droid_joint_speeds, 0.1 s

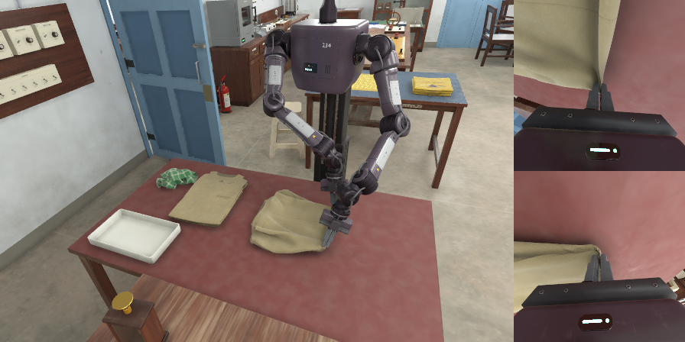R joints 47 -13 -113 58 -32 -42 138, 356 196 46, 35 22 -91, -18 97 17, 4. L joints 18 25 -25 61 -34 -33 67, 571 242 48, 41 -17 -90, -17 95 -26, 3. Torso joints 941. Base. Camera 1368 514 932, -68 -48 -55, -54 84 -7

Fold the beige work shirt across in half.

[-0.01, -0.04, 0.02, -0.06, -0.03, 0.01, -0.01, 0.83, -0.05, 0.03, -0.01, 0.05, 0.08, 0.06, -0.03, 0.84, 0.000, 0.000, 0.000, 0.00]
